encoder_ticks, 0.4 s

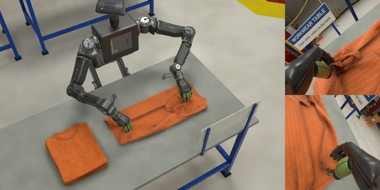R joints 55 41 -41 81 71 -75 -20, 578 -247 61, -3 -4 -100, 72 69 -5, 36, tips 14 21 124, 21 72 125, 4 72 125, -13 73 122, -28 75 109. L joints 79 53 -97 106 -160 50 -100, 590 207 52, 36 -3 -93, -93 8 -36, 0, tips 17 -46 122, 21 -60 126, 4 -54 124, -12 -51 122, -28 -53 109. Torso joints 354. Base. Camera 1625 -700 1721, -56 32 -77, 50 86 -1
2674,2518,1587,2968,2854,1192,1816,36,14,21,124,21,72,125,4,72,125,-13,73,122,-28,75,109,2942,2645,948,3255,225,2614,910,0,17,-46,122,21,-60,126,4,-54,124,-12,-51,122,-28,-53,109,354,0,0,2048

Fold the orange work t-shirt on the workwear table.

2680,2508,1582,2929,2886,1178,1727,39,15,20,124,21,74,125,4,74,125,-13,75,122,-27,77,109,2924,2649,950,3259,191,2606,927,0,18,-66,112,20,-41,119,4,-49,122,-12,-52,122,-28,-53,109,354,0,0,2048
